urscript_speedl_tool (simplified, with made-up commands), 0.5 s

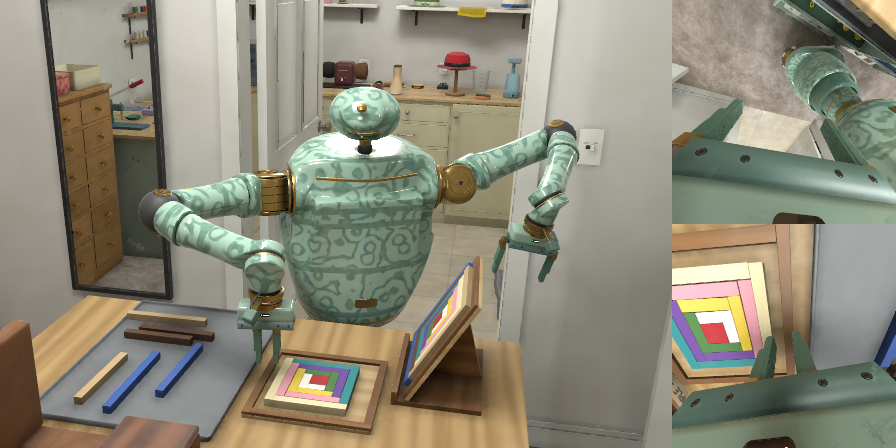R -125 743 1290, 1 100 1, -100 1 4, 23. L 468 695 1643, -19 96 19, -98 -20 0, 110. Base. Camera 806, 1 33 94, 100 -2 0

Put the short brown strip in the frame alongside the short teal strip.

right: speedl(in_tool([-0.084, 0.139, -0.006, 0.00, 0.00, -0.73]), a=5)
right: rq_move(201)
left: speedl(in_tool([0.000, 0.000, 0.000, 0.00, 0.00, 0.00]), a=5)
left: rq_move(0)
set_base([0.000, 0.000, 0.000])
